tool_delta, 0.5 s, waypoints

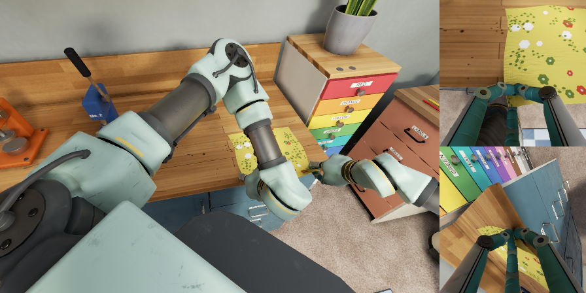R 325 533 366, -12 78 61, -78 31 -55, 1, tips 0 -7 148, 9 6 149, -8 3 149. L 103 532 320, -12 78 61, 77 -31 55, 0, tips 0 9 143, 4 0 141, -6 -5 143. Camera 1376, 1 76 65, 100 -1 0

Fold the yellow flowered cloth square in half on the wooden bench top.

R468482457485526500537t500529480i466479470m533482471 L533519457519468500513t500483489i481509485m522514482
